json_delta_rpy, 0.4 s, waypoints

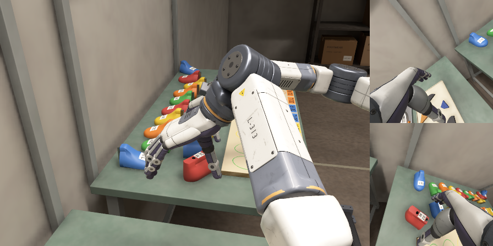R 649 -397 134, -3 6 -100, 87 -50 -5, 96, tips 15 -12 123, 21 106 124, 4 106 125, -13 107 122, -28 104 102. L 621 -68 234, 0 0 -100, -100 0 0, 96, tips 15 12 123, 21 -106 124, 4 -106 125, -13 -107 122, -28 -104 102. Base. Camera 506 419 585, 20 -87 -45, -98 -22 -2

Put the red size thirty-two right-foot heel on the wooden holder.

{"right": {"position": {"x": 11.4, "y": -1.2, "z": 1.9}, "rotation": {"roll": -3.3, "pitch": -1.5, "yaw": -1.0}}, "left": {"position": {"x": -0.1, "y": 0.1, "z": -0.6}}}
